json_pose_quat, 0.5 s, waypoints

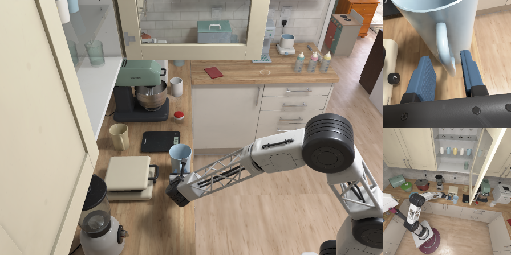R 752 156 112, 64 -63 -43, -70 -71 0, 36. Camera 54 793 1206, 53 -54 -65, -72 -69 -1
{"arm": {"position": [0.752, 0.156, 0.112], "rotation": [0.201, 0.783, -0.320, 0.494], "gripper": 0.036}}

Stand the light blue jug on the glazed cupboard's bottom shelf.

{"arm": {"position": [0.764, 0.142, 0.109], "rotation": [0.202, 0.782, -0.319, 0.496]}}
